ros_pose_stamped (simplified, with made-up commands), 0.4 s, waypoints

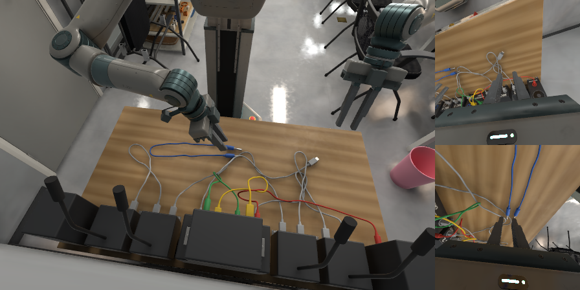R 558 48 92, -3 42 -91, -100 -7 1, 24. L 504 402 189, 45 -8 -89, 18 98 1, 30. Base. Camera 933 81 693, -52 -7 -85, -13 99 0
right_pose: {position: {x: 0.5584, y: 0.0484, z: 0.0916}, orientation: {x: -0.713, y: 0.668, z: 0.158, w: 0.144}}
right_gripper: {position: 0.0236}
left_pose: {position: {x: 0.5043, y: 0.4024, z: 0.1886}, orientation: {x: 0.090, y: 0.967, z: -0.018, w: 0.237}}
left_gripper: {position: 0.0295}
base: {forward: 0.0000, left: 0.0000, turn_left: 0.000}

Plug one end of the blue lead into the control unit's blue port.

right_pose: {position: {x: 0.5562, y: 0.0712, z: 0.0228}, orientation: {x: -0.715, y: 0.664, z: 0.160, w: 0.147}}
left_pose: {position: {x: 0.5042, y: 0.4016, z: 0.1890}, orientation: {x: 0.090, y: 0.967, z: -0.019, w: 0.237}}
base: {forward: 0.0002, left: 0.0000, turn_left: 0.000}
